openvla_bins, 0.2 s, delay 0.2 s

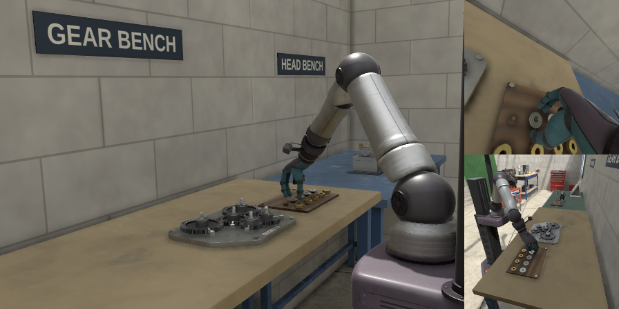R 203 132 1544, 3 99 14, -51 -10 85, 44, tips 15 17 125, 24 76 126, 6 76 126, -10 40 66, -21 39 60. Base. Camera 1241, -3 -99 -14

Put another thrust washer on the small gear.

128 128 128 128 128 128 116 128 128 128 128 128 128 128 128 128 128 128 128 128 128 128 128 128 128
